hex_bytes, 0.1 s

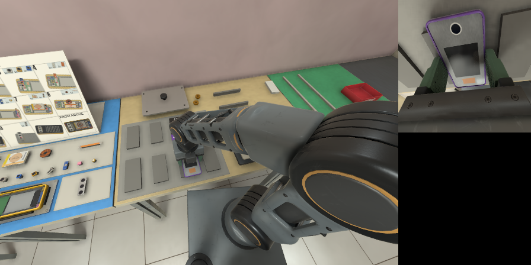R -36 524 257, 0 100 0, 97 0 24, 62. Base. Head -4 54. Camera 548, 0 81 58, 100 0 0

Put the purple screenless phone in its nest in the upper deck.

8017FE7CD800800800686800800800800800
